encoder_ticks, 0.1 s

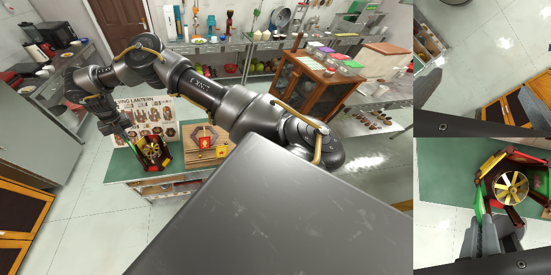R joints 100 3 -119 59 -70 23 -15, 640 -118 248, 0 0 -100, -31 -95 0, 3. L joints -31 140 37 100 -76 40 134, 483 409 498, 0 0 -100, 0 100 0, 110. Torso joints 917. Base. Head -49 51. Camera 100 -58 747, 41 -48 -78, -76 -65 0
3181,2079,689,2715,1254,2309,1882,3,1698,3641,2473,3184,1181,2498,3575,110,917,0,0,2048,1485,2629

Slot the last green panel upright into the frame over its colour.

3157,2075,682,2700,1269,2298,1879,0,1697,3642,2473,3183,1181,2498,3575,110,917,0,0,2048,1486,2629
